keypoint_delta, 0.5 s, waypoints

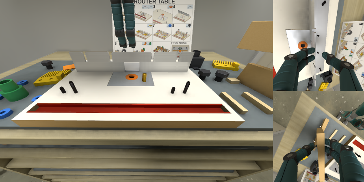R 370 14 196, 0 100 1, -81 1 -59, 19, tips 0 -18 145, 12 18 146, -12 18 147. L -21 40 287, 4 92 38, 3 -38 92, 18, tips 0 18 145, 12 -17 147, -12 -17 147. Base. Head 0 38. Camera 179, 0 62 79, 100 0 0

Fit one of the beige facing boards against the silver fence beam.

R402479532479501497517501501t500528486i500474488m500474489 L400470519569511449514506462t500500500i500500500m500500500 B500500500 E499498
